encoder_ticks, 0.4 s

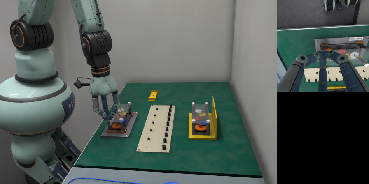R joints 35 23 135 15 16 -97, 263 -199 73, 1 0 -100, 67 74 0, 0, tips 0 -7 147, 6 3 147, -6 4 147. Torso joints 290. Base. Camera 426 -980 475, -6 92 -38, 100 3 -8
2449,2315,3585,2222,2230,941,0,0,-7,147,6,3,147,-6,4,147,290,0,0,2048

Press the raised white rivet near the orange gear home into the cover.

2451,2277,3585,2186,2269,976,14,0,-15,146,13,8,147,-13,8,146,290,0,0,2048
